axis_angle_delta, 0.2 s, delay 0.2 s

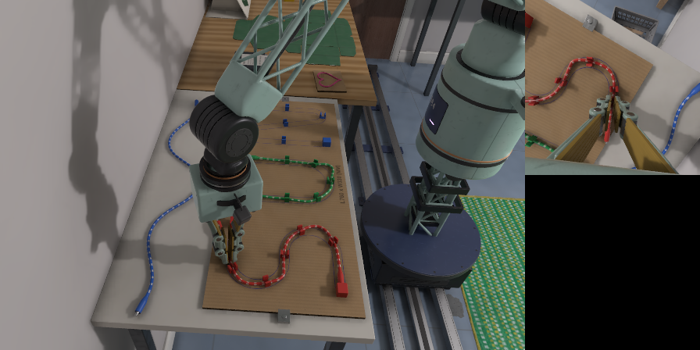R 744 592 23, 0 0 -100, 93 36 0, 6. Camera 677 1102 757, 0 -72 -70, -100 -4 4

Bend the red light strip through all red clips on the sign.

position: -0.2 0.8 -0.2; rotation: 0.04 -0.02 1.00 7.7; gripper: 0.0
